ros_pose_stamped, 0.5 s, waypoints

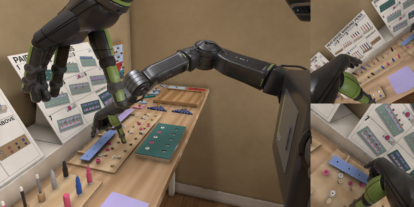R 607 -65 48, 0 0 -100, 100 0 0, 72, tips 15 -12 123, 15 106 124, 6 43 74, -10 40 66, -21 39 60. L 424 286 327, 0 0 -100, -100 0 0, 96, tips 15 12 123, 21 -106 124, 4 -106 125, -13 -107 122, -28 -104 102. Base. Camera 214 566 435, 31 -89 -34, -94 -33 0
right_pose: {position: {x: 0.6072, y: -0.0651, z: 0.0479}, orientation: {x: 0.706, y: 0.709, z: 0.000, w: 0.001}}
right_gripper: {position: 0.0716}
right_thumb: {thumb_x: 0.0147, thumb_y: -0.0121, thumb_z: 0.1228}
right_index: {index_x: 0.0150, index_y: 0.1056, index_z: 0.1237}
right_middle: {middle_x: 0.0057, middle_y: 0.0435, middle_z: 0.0744}
right_ring: {ring_x: -0.0097, ring_y: 0.0398, ring_z: 0.0663}
right_little: {little_x: -0.0211, little_y: 0.0393, little_z: 0.0598}
left_pose: {position: {x: 0.4236, y: 0.2857, z: 0.3266}, orientation: {x: 0.707, y: -0.707, z: 0.000, w: 0.001}}
left_gripper: {position: 0.0960}
left_thumb: {thumb_x: 0.0150, thumb_y: 0.0120, thumb_z: 0.1231}
left_index: {index_x: 0.0211, index_y: -0.1057, index_z: 0.1242}
left_middle: {middle_x: 0.0040, middle_y: -0.1062, middle_z: 0.1253}
left_ring: {ring_x: -0.0125, ring_y: -0.1069, ring_z: 0.1215}
left_little: {little_x: -0.0281, little_y: -0.1044, little_z: 0.1022}
base: {forward: 0.0000, left: 0.0000, turn_left: 0.000}

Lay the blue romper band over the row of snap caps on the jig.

right_pose: {position: {x: 0.6357, y: -0.0670, z: 0.0468}, orientation: {x: 0.683, y: 0.730, z: -0.001, w: -0.003}}
right_gripper: {position: 0.0335}
right_thumb: {thumb_x: 0.0158, thumb_y: 0.0161, thumb_z: 0.1067}
right_index: {index_x: 0.0156, index_y: 0.0817, index_z: 0.1124}
right_middle: {middle_x: 0.0057, middle_y: 0.0435, middle_z: 0.0745}
right_ring: {ring_x: -0.0097, ring_y: 0.0398, ring_z: 0.0655}
right_little: {little_x: -0.0210, little_y: 0.0394, little_z: 0.0598}
left_pose: {position: {x: 0.4239, y: 0.2856, z: 0.3265}, orientation: {x: 0.707, y: -0.707, z: 0.000, w: 0.001}}
base: {forward: 0.0000, left: -0.0001, turn_left: 0.000}
